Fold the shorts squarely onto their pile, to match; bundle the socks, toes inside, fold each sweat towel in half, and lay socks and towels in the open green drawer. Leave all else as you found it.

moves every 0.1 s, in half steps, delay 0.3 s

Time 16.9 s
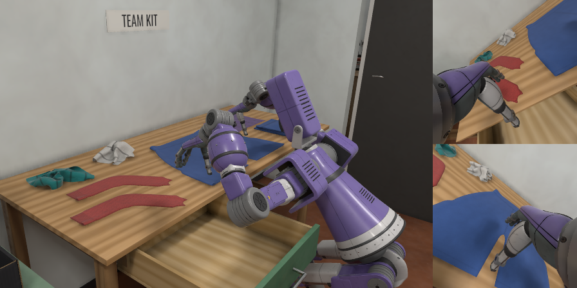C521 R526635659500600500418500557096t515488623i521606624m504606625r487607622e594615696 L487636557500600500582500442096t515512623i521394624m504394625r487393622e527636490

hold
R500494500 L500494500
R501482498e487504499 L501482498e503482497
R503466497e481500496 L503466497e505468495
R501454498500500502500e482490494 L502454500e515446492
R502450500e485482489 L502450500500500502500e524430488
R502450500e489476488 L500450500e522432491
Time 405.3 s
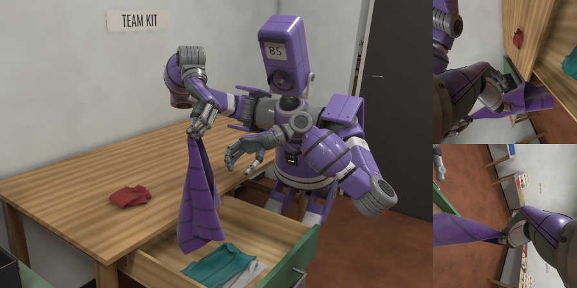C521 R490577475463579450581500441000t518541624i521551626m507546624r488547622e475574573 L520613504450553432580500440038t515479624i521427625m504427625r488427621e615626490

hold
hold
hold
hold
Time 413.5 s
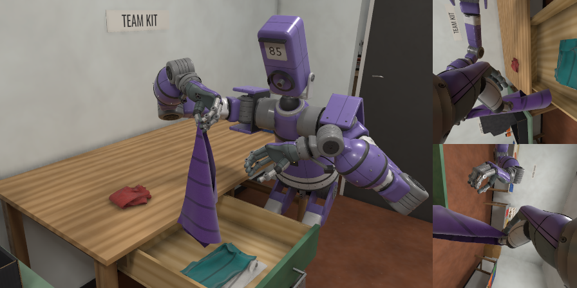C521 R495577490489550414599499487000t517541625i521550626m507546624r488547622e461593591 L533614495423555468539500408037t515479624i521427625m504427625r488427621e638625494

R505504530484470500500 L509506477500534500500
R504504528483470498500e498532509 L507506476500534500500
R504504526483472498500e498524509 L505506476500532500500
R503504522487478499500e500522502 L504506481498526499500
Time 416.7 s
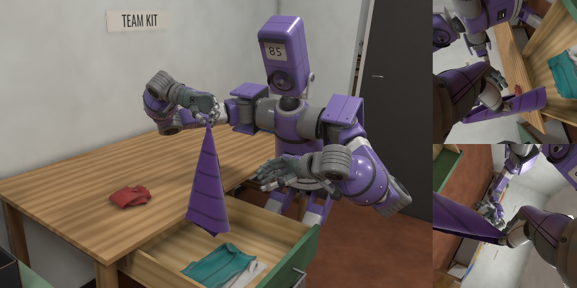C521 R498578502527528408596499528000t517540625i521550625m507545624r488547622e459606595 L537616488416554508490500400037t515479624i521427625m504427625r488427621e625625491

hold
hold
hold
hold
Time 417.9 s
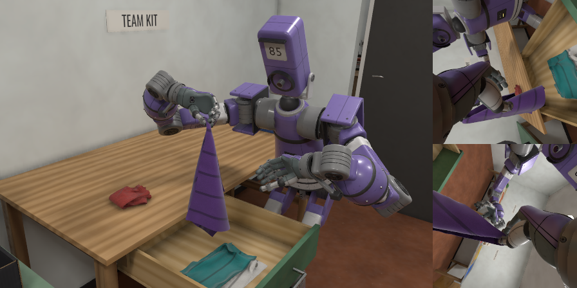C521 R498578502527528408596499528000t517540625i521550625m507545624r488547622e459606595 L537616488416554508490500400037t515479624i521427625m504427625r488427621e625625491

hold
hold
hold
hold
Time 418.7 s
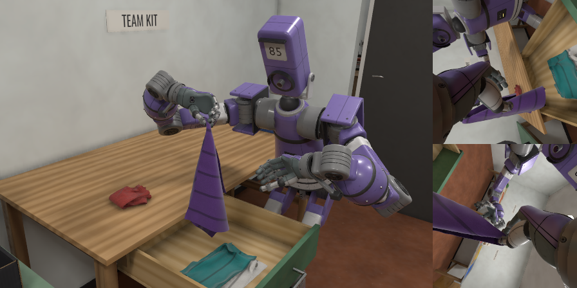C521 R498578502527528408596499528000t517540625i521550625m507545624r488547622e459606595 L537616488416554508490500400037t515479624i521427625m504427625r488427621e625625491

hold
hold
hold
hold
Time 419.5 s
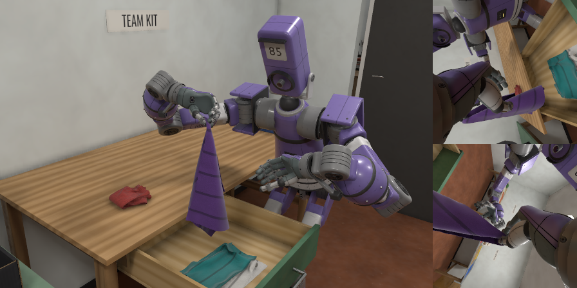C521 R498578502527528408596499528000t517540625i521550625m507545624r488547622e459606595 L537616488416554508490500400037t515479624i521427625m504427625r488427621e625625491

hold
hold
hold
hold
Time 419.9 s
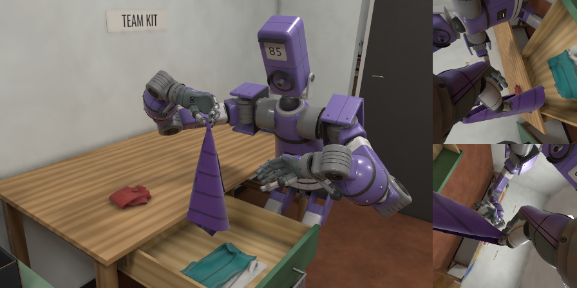C521 R498578502527528408596499528000t517540625i521550625m507545624r488547622e459606595 L537616488416554508490500400037t515479624i521427625m504427625r488427621e625625491

hold
hold
hold
hold
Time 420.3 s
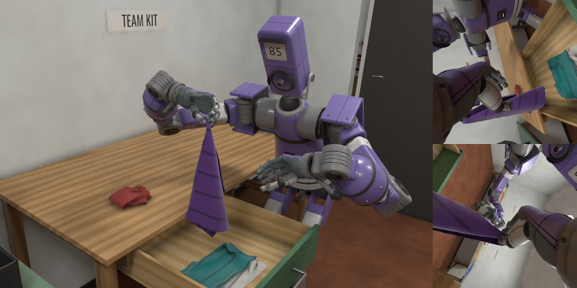C521 R498578502527528408596499528000t517540625i521550625m507545624r488547622e459606595 L537616488416554508490500400037t515479624i521427625m504427625r488427621e625625491

hold
L493504506501502504500t500496500i500504500m500505500r500505500
L483506514502506508500
L472510523503510512500m500505500
L464514529504512516500t500501500i500499500m500499500
L460518530504514518500t501493499i500503500m500502500
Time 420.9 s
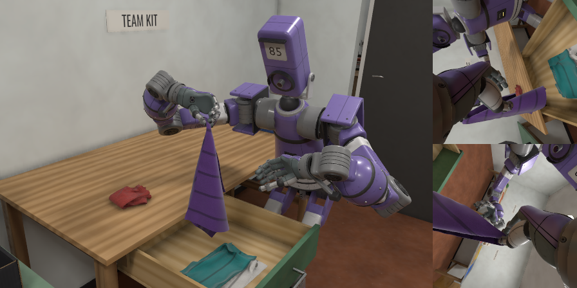C521 R498578502527528408596500528000t517540625i521550625m507545624r488547622e459606595 L535617489415552510489501401031t515476624i521430625m504430625r488430622e624627491

L462516529504514518500t500500501i500501500m500501500
L462516529504514518500t501495500i500503500m500502500
L460516530504514518500t501484496i500509498m500506499
L460516530504514518500t500498500i500501500m500501500e468522512
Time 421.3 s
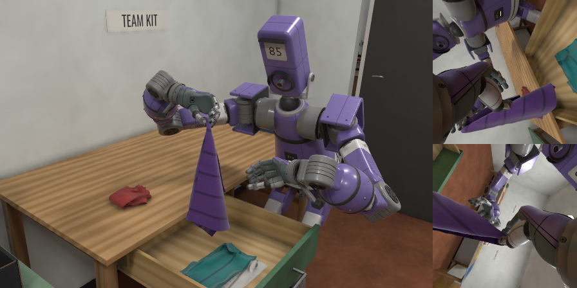C521 R498578502527528408596500528000t517540625i521550625m507545624r488547622e459606595 L527620496411541520479501402025t515472624i521432625m504432625r488432621e618632493

L462516529504512518500t499505501m500499500
L469512524501510514500
L478510519500508510500
L488506511
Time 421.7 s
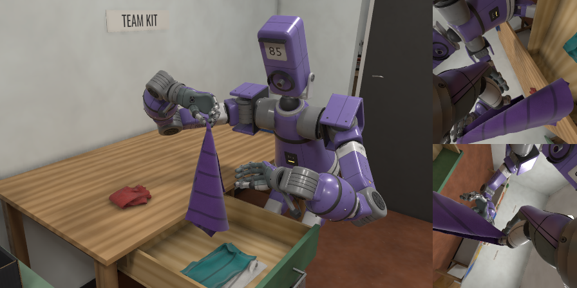C521 R498578502527528408596500528000t517540625i521550625m507545624r488547622e459606595 L519622502409529530469501405019t515469624i521434625m504434625r488432621e610637495

hold
hold
hold
L494500501
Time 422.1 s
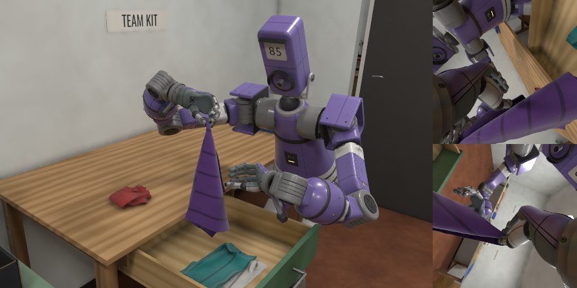C521 R498578502527528408596499528000t517540625i521550625m507545624r488547622e459606595 L516624505409525533466500406025t515473624i521433625m504433625r488432621e607639497

L488502503
L481506506
L476506510
L474506510
L472506511
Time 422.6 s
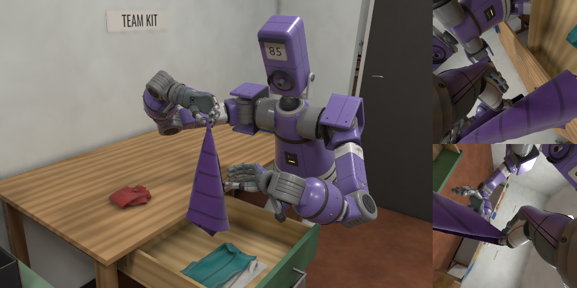C521 R498578502527528408596499528000t517540625i521550625m507545624r488547622e459606595 L513625506409525533466500406025t515473624i521433625m504433625r488432621e605639497

L474506510502500501500
L474506510
L479506507500500500500
L485504506
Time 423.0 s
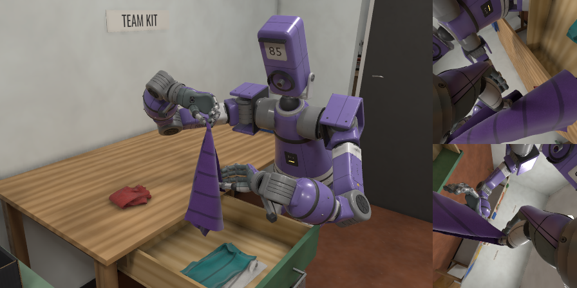C521 R498578502527528408596499528000t517540625i521550625m507545624r488547622e459606595 L507626508409524533466500406025t515473624i521433625m504433625r488432621e601640498

hold
L498500500
hold
hold
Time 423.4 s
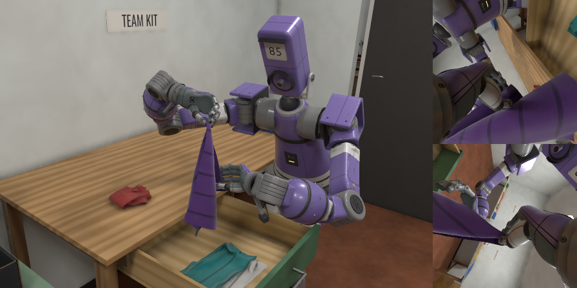C521 R498578502527528408596500528000t517540625i521550625m507545624r488547622e459606595 L505626509409524533466500406025t515473624i521433625m504433625r488432621e598640498

hold
hold
hold
hold
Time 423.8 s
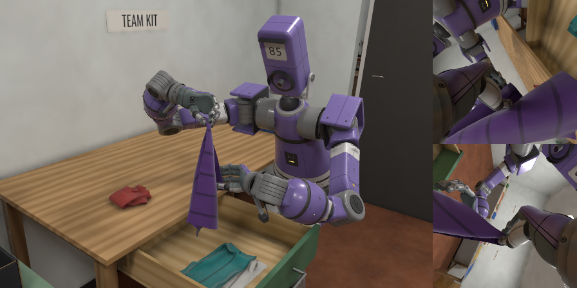C521 R498578502527528408596499528000t517540625i521550625m507545624r488547622e459606595 L504626509409524533466500406025t515473624i521433625m504433625r488432621e598640498

hold
hold
hold
Lt500497500i500502500m500503500r500503500
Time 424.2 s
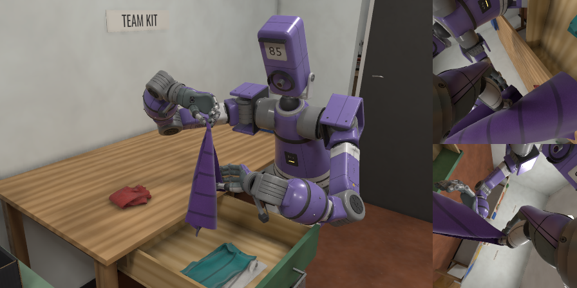C521 R498578502527528408596499528000t517540625i521550625m507545624r488547622e459606595 L504626509409524533466500406025t515473624i521433625m504433625r488432621e598640498

Lt500495500i500503500m500504500r500505500
Li500503500m500504500
Lt500496500i500503500m500504500r500505500
Lt500496500i500503500m500504500r500505500
Lt500496500i500503500m500504500r500505500
Lt500496500i500504500m500504500r500505500
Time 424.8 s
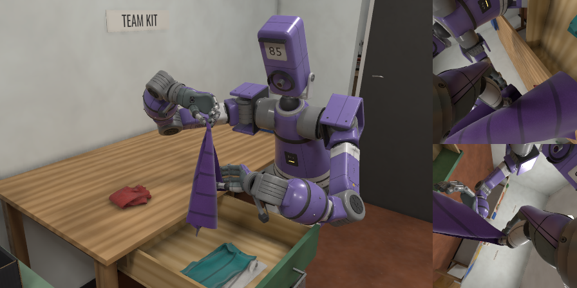C521 R498578502527528408596499528000t517540625i521550625m507545624r488547622e459606595 L504626509409524533466500406016t515468624i521436625m504438625r488437621e598640498

Lt500496500m500504500r500505500
Lt500496500i500504500m500505500r500505500
Lt500496500i500504500m500505500r500505500
Lt500496500i500504500m500505500r500505500
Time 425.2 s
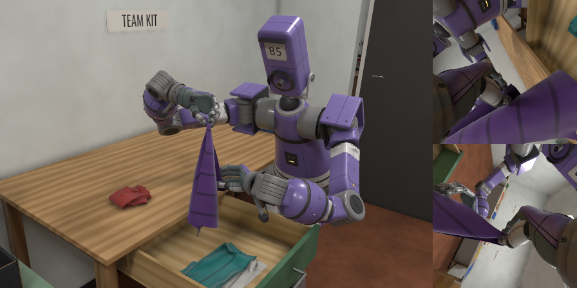C521 R498578502527528408596499528000t517540625i521550625m507545624r488547622e459606595 L504626509409524533466500406006t515463624i521441625m504443625r488444622e598640498

Lt500496500i500504500m500505500r500505500
Lt500495500i500504500m500505500r500505500
Lt500494500i500505500m500505500
Li500506499
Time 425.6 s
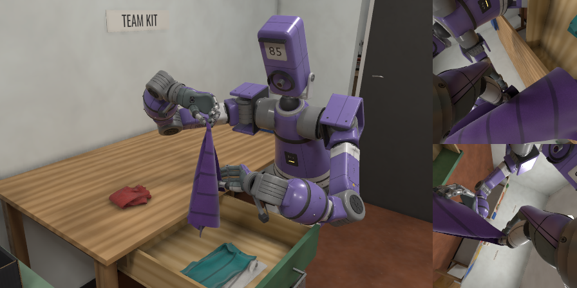C521 R498578502527528408596499528000t517540625i521550625m507545624r488547622e459606595 L504626509409524533466500406000t515460625i521445625m504449626r487450622e598640498

Lt500498499i500507499
Lt500492498i499504499
Lt502477493i498510496m501507496
Lt504464485i498516492m502510494
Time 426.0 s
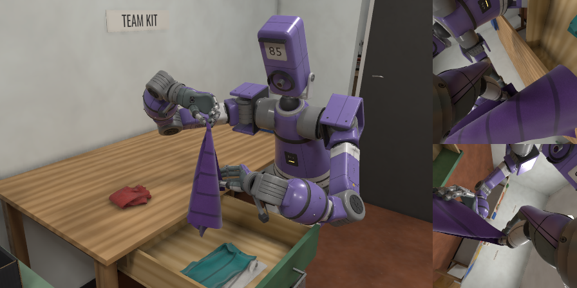C521 R498578502527528408596499528000t517540625i521550625m507545624r488547622e459606595 L504626509409524533466500406000t515460626i522447626m503450627r487453622e598640498

Lt505458479i498522489m502513492
Lt505460480
hold
hold
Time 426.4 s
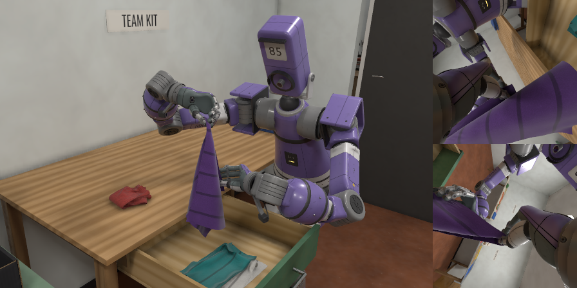C521 R498578502527528408596499528000t517540625i521550625m507545624r488547622e459606595 L504626509409524533466500406000t515457626i521445626m506449627r487453622e598640498

Lt505463481m502513493
hold
hold
hold
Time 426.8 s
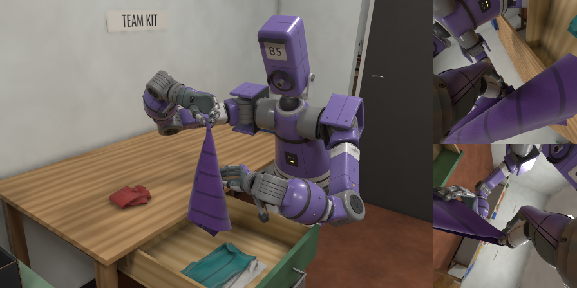C521 R498578502527528408596499528000t517540625i521550625m507545624r488547622e459606595 L504626509409524533466500406000t514455625i522446626m504450627r487453622e598640498

hold
hold
hold
hold
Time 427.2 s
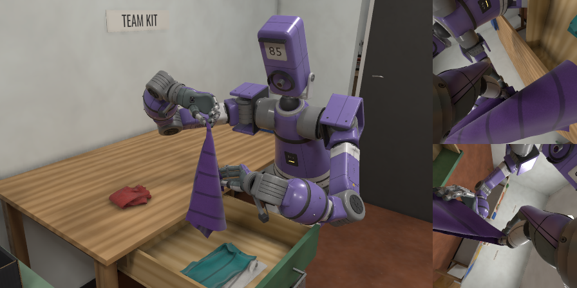C521 R498578502527528408596499528000t517540625i521550625m507545624r488547622e459606595 L504626509409524533466500406000t515455625i522446626m505450627r487453622e598640498

hold
hold
hold
hold
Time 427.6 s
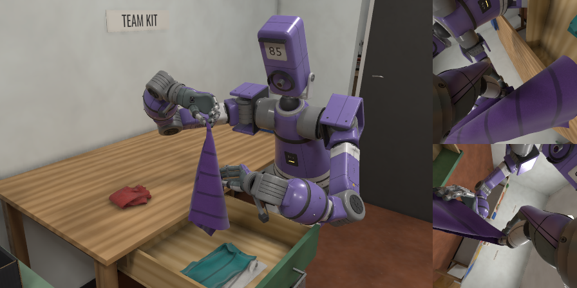C521 R498578502527528408596499528000t517540625i521550625m507545624r488547622e459606595 L504626509409524533466500406000t515455625i522446626m505450627r487453622e598640498

R500500498502502501500 L501500504500494498500
R497500497504506501500 L502498508501488494500
R497500495507512503500 L505496511500480490500e534502496
R494502493509516502500 L507496513499474488500e542502494
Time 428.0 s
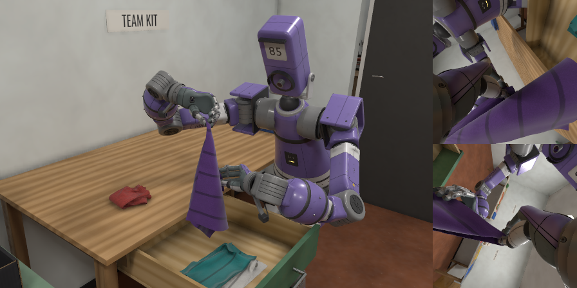C521 R498578502526528408596500527000t517540625i521550625m507545624r488547622e459606595 L504626509408525532467500406000t515455625i522446626m505450627r487453622e599640498

R496502493511516502500 L508496515499472488500e542502496
R494502493511516502500 L506496515499472488500e536500496
R494502493511516502500 L506494517499472488500
R494502493511516502500 L506494517499472488500
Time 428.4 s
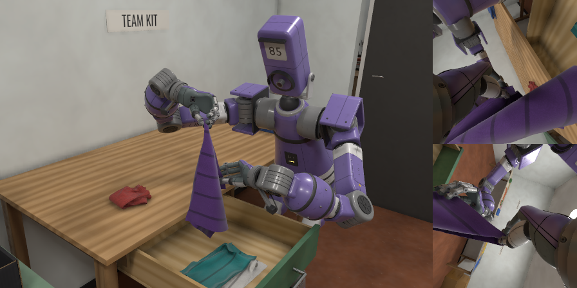C521 R497579501516535408599499517000t517540625i521550625m507545624r488547622e459603596 L506626512407533513486502401000t515454625i522446626m505450627r487453622e606641498

R494504493511516502500 L506494517499472488500
R494504493511516502500 L506494517499472488500
R494506493511516502500 L506494517499472488500
R495504495511516502500 L506492515501474487500
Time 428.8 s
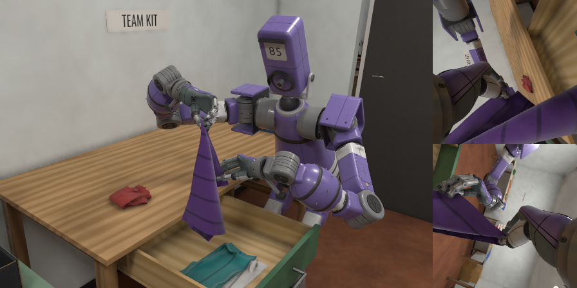C521 R495580499504542409600500505000t517540625i521550625m507545624r488547622e458600597 L507625514409542494507501400000t514454625i522446626m505450627r487453622e612639496

R497506495512516499500 L506492517507476484500
R494504493514516497500 L506490515508478482500
R494508491514516497500 L504492516510478479500
R494508491514516497500 L504490516512478479500
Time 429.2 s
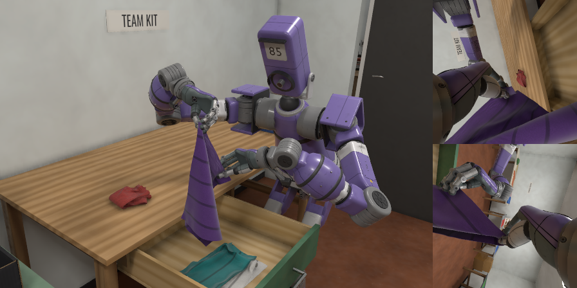C521 R494581498494550413600500493000t518541625i521550626m507545624r488547622e458596597 L508624517417551479526501403000t514454625i522446626m505449627r487453622e614635494

R494510493514514497500 L504490518512480479500
R494508493514514497500e502478500 L506488517512480479500
R494510493512516497500e502480500 L506490515510480479500
R494510493512516497500 L504490516512478479500
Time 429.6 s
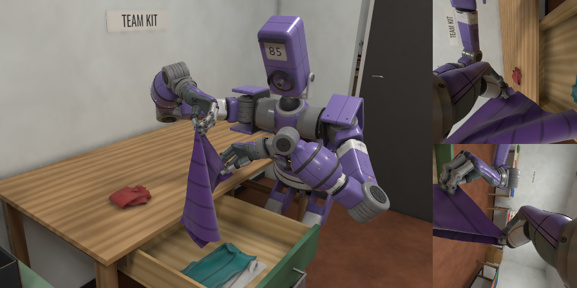C521 R492583497487558419599499484000t518541625i521550626m507545624r488547622e459593596 L509622520428563472539503408000t514453625i522446626m505449628r487453622e610630492

R494514493514516497500 L504490518512480479500
R495514495514516497500 L504490516511480477500
R497512497514514499500 L504488516510480479500
R497514497514514497500 L504488516510480479500
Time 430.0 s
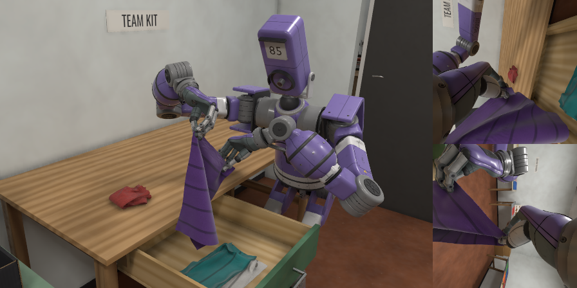C521 R491586495479566428596499471000t518541625i521550626m507546624r488547622e460590595 L511620524445577467554503416000t514453624i522446626m505449628r487453622e604624490

R498514499515512494500 L504488516516482480500
R498516500515510492500 L503488514520488481500
R498518500514510491500 L505486513522490481500
R498518499514510491500 L505486511522492481500
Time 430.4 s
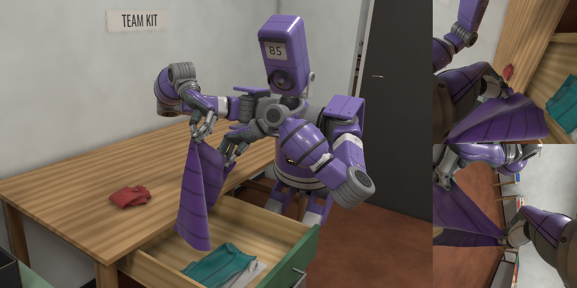C521 R490589495475573436593500463000t518541625i521550626m507546624r488547622e461588593 L512619526460586467564501423000t514453624i522446626m505449628r487453622e596618489

R498520499516508490500 L505486511522492481500
R498522500516508490500 L503486512525492482500
R496522501514508489500 L503488512525492482500
R497524503514508489500 L503486514524492480500
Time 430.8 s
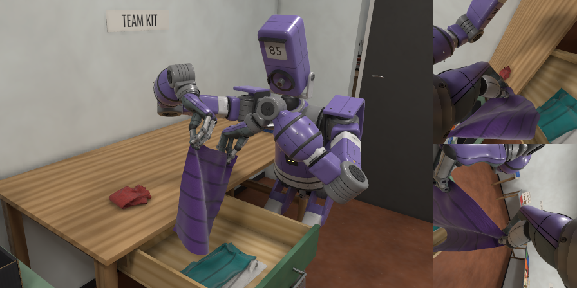C521 R489594496477582448590498456000t518541625i521550626m507546624r488547622e461588591 L514616530476595482570504429000t514452624i522446626m505448628r487453622e592614490

R499526502514508491500 L505486513522492481500t505467482
R499526502516508490500 L505486511523490482500
R500526502516508490500 L505488511523492482500
R499528502516508490500 L505486513522492481500
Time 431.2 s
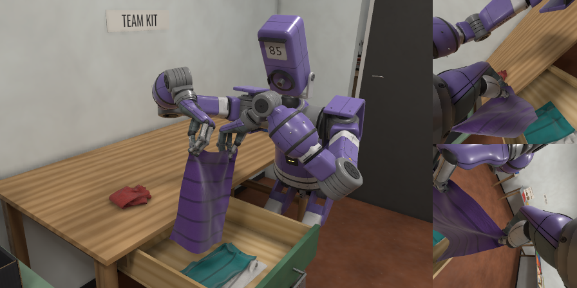C521 R489599496480589458587496451000t518541625i521550626m507546624r488547622e462589590 L516613533491600498575506434000t514451624i522446626m505448628r487453622e588612491

R499530502514508491500e500502498 L505486513522492481500
R499530504514508491500 L505486511523492482500e490494502
R499524504512506491500 L502488510519494485500e494496501
R500516502509504494500 L502490508514494489500e496494501
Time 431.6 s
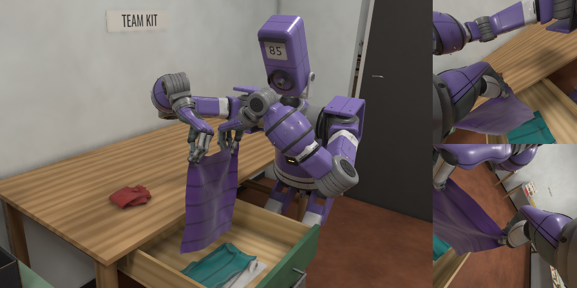C521 R489605497484593468584496446000t518541625i521550626m507546624r488547622e462590588 L517611536502599512579505439000t514451624i522446626m505448628r487453622e585611491

R500512502
hold
hold
hold
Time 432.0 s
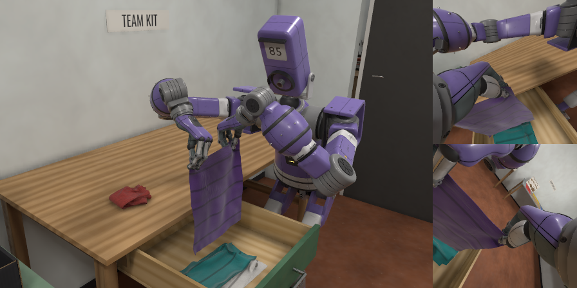C521 R489609498488596475582496443000t518541625i521550626m507546624r488547622e462590588 L518609538510597522582505443000t514451624i523446626m505448628r487453622e584610491

hold
hold
hold
L500500500502500500500
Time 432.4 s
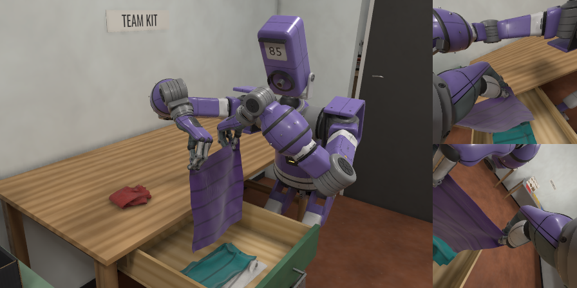C521 R489609498488596475582496443000t518541625i521550626m507546624r488547622e462590588 L518609538510597522582505443000t514451624i523446626m505448628r487453622e584610491

hold
hold
hold
hold
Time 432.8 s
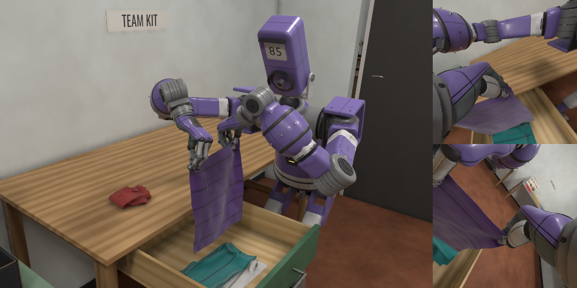C521 R489609498488596475582496443000t518541625i521550626m507546624r488547622e462590588 L518609538510597523582505443000t514451624i522446626m505448628r487453622e584611491

hold
R505500495 L507504496
R512502489 L514506489498500499500
R522504481502502500500 L522510481497502497500
R527506475 L530512477497502497500
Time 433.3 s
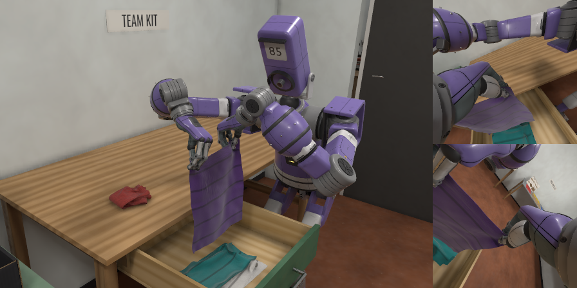C521 R490609498488596475582495443000t518541625i521550626m507546624r488547622e462590588 L518609538510597523582505443000t514451624i523446626m505448628r487453622e585611491

R531508472 L531516474497502497500
R531510474 L531516474495502497500
R529512475 L531516476495500497500
R530512477502502500500 L532518478495500495500
